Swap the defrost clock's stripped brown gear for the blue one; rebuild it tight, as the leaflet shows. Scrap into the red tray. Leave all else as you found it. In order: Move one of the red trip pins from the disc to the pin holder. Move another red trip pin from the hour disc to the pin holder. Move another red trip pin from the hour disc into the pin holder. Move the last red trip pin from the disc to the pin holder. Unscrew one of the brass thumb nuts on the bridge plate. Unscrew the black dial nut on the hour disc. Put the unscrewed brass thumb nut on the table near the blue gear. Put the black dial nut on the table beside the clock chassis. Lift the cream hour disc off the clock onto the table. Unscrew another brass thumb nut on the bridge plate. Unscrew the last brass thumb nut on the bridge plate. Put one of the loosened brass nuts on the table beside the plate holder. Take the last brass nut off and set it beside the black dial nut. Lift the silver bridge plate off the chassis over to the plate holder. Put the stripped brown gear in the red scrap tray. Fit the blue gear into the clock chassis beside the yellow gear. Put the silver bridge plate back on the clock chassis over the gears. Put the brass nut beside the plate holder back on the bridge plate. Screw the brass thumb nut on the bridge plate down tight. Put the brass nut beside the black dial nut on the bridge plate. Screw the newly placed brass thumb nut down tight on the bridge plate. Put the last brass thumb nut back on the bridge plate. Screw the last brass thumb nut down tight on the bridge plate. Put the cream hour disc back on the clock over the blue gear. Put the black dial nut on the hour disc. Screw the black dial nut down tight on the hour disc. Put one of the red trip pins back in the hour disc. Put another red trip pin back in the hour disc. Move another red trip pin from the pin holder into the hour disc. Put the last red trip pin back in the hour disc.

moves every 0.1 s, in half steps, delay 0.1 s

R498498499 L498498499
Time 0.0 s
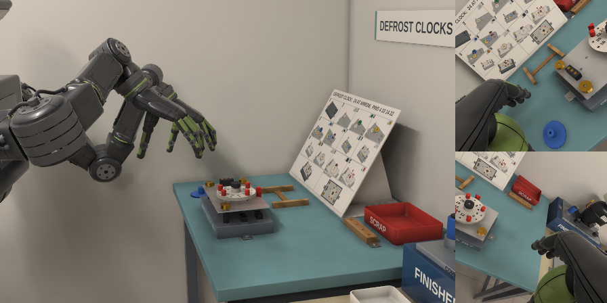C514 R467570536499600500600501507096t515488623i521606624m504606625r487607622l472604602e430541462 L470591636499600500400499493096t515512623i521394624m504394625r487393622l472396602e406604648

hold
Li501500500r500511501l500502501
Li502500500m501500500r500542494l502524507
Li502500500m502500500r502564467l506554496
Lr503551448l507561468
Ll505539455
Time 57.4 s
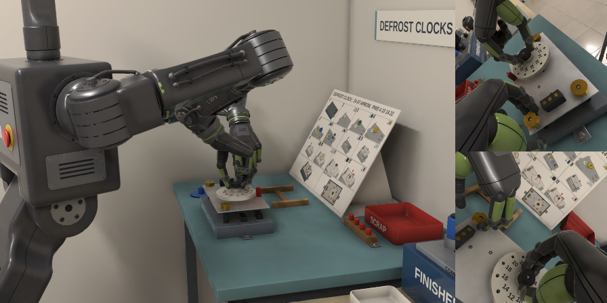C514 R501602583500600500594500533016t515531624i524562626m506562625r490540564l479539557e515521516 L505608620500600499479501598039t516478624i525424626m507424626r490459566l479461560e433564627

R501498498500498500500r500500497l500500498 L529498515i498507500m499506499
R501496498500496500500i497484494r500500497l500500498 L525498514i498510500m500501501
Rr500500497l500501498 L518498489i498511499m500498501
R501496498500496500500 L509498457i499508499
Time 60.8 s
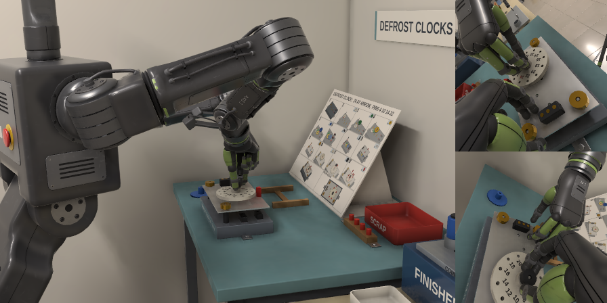C514 R500602583500600501516499599015t512531624i524561625m506562626r490543556l478542551e521516497 L502608615500600500479500598035t515478624i524428625m506428626r490459566l479461560e427567630

R499498498500500500500
hold
Rt506531487i497485494
hold
Rt505523492i498489496m499489495
R502498499t501507498i499497499m500497499
R505496497498500499500t500499500i500501500m500501500 L498496501
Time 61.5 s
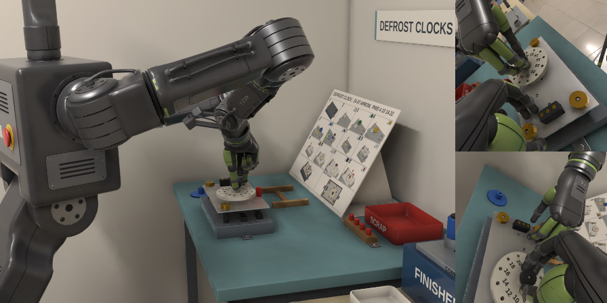C514 R500602583500600501516499599015t513531624i524561625m506562626r490543556l478542551e521516497 L502608615500600500479500598035t515478624i524428625m506428626r490459566l479461560e427567630

R505496497t499497500i500503500m501504500 L501496517
R503498497500498500500t499495500i499505500m500505500 L505498531
R502498499500496500500t501490500i499510500m500510500r500498504l500499501 L514498523
R501498498t502493500i499510499m500506500r500499504l500498505 L523498515
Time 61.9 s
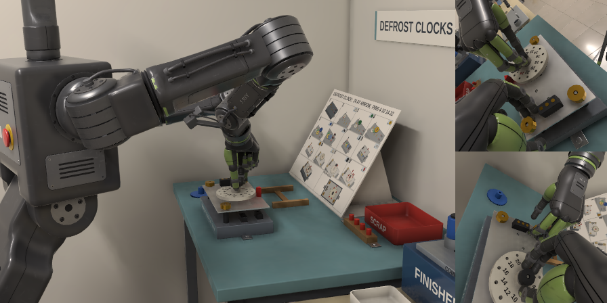C514 R501602583499600500515500599025t512527624i524566626m507567626r490543556l478542551e521515497 L502608619500600499479501598038t515478624i524428625m507422626r490459566l479461560e430565629

R498496499500496500500t502496500i500506500r500498507l500499504 L526500510m500508498
Rt501500500i500501500l501499506 L528498512m500507498
R498498499501504498500i500498500r500499505 L526498516i498507499
R498498499500510500500r500500502l501499504 L523498513i498509499m500499500
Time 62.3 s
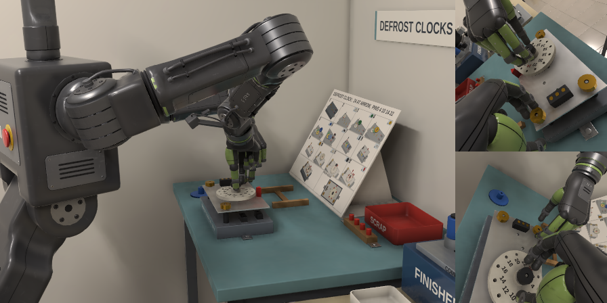C514 R501602583500600500513500599037t514521624i524574625m507572626r490540563l478540556e520514497 L508608620500600499479501598038t515478624i525421626m506429625r490459566l479461560e435562626

R496498499500518500500i500499500r500500502l500500502 L517498484i498510499
R494498498500526500500l500500501 L508496454i499506500
R494498498500532500500 L489496447i500500501
R496496499500534500500 L473496456i501497500
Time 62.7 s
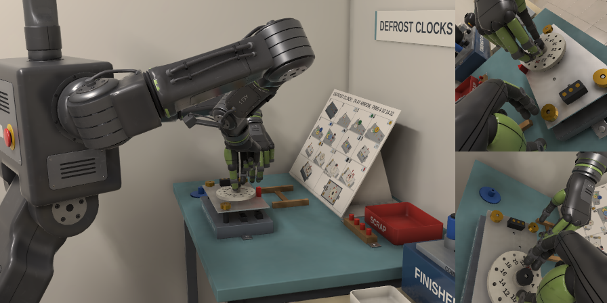C514 R501602583500600500526500597036t514521624i524572625m507572626r490540566l479539559e521517497 L512608618500600500479500598034t515479624i523431625m506428625r490459566l479461560e439561622

R496496499500534500500 L468498476i501497500
R496498501500534500500 L471500491
R496498499500534500500 L473500492t506497500
R496496499501532498500 L474498490t508494500
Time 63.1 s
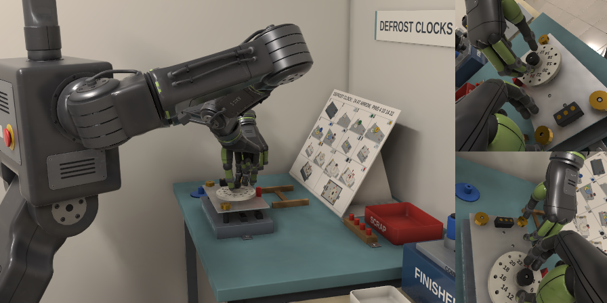C514 R501602583499600500550500587036t514521624i524572625m507572626r490540566l479539559e521519500 L507608612501600501479500598040t509483624i524429625m506428625r490459566l479461560e432566627

R497498497501532498500 L474498505t509491500
R497498497500528500500 L476498524t508489500
R499498498500520500500 L489498536t503494500
R506498495500512500500 L504498537t499500500
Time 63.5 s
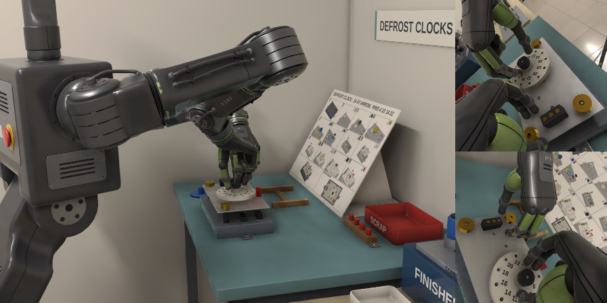C514 R500601583500600500569500573036t514521624i524572625m507572626r490540566l479539559e519519505 L502608614501600500479500598034t517477624i524428625m506428625r490459566l479461560e428568629

R525500480500506500500 L515498526t497503500
R533500466 L523498515
R504500459 L528498511m499508499
R472498467e501492490 L528498511m499508499
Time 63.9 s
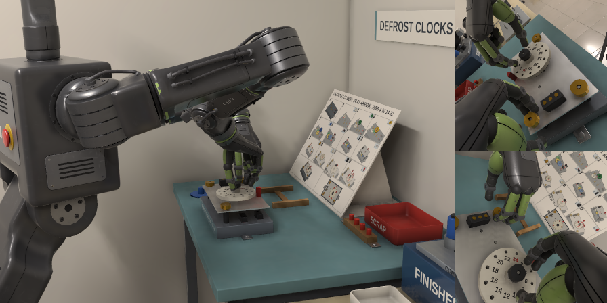C514 R505602578500600500573500568036t514521624i524572625m507572626r490540566l479539559e521520500 L505608620500600499480501598039t516478624i525424626m507424626r490459566l479461560e433564627

R466498496 L526498516i498507499
R472498525 L523500515i498509499m501500500
R471498535 L517498486i498510499m500498500
R460498536 L507496456
